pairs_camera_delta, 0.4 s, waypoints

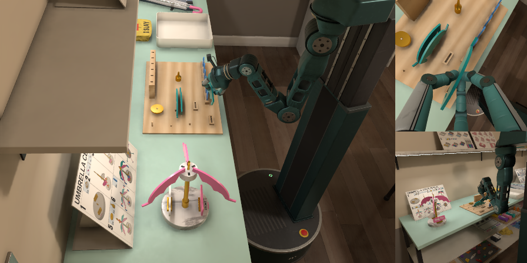R 63 -182 1612, -24 28 93, 97 3 24, 2, tips 0 -14 152, 6 3 152, -6 4 150. Base. Camera 1183, 7 -69 -72

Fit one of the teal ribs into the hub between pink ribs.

position x=-89 y=+8 z=-121 rotation rx=-2.4 ry=-19.3 rz=-4.0 grip=+2 thumb thumb_x=+0 thumb_y=+18 thumb_z=-10 index index_x=-16 index_y=-11 index_z=-12 middle middle_x=+18 middle_y=-10 middle_z=-12 | base forward=+0 left=+0 turn_left=+0.0
